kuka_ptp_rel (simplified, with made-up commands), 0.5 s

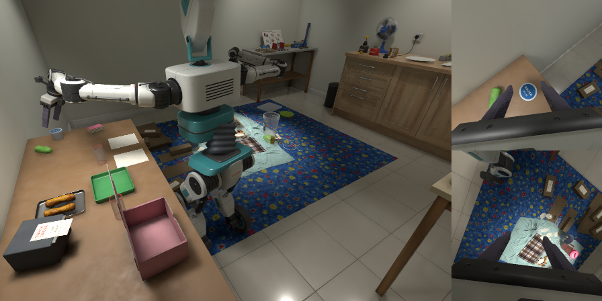R joints 100 102 -85 128 -89 96 -71, 314 -446 112, 15 -5 -99, 98 12 15, 87. L joints 104 60 -107 66 -104 72 -126, 600 583 106, 32 33 -89, 72 -70 0, 76. Torso joints 278. Base. Camera -820 695 622, 61 -59 -53, -69 -72 1

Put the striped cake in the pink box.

L: PTP_REL {A1 -3.45, A2 0.19, A3 -0.49, A4 0.24, A5 -0.68, A6 -3.57, A7 1.67}
L: GRIP(73.0)
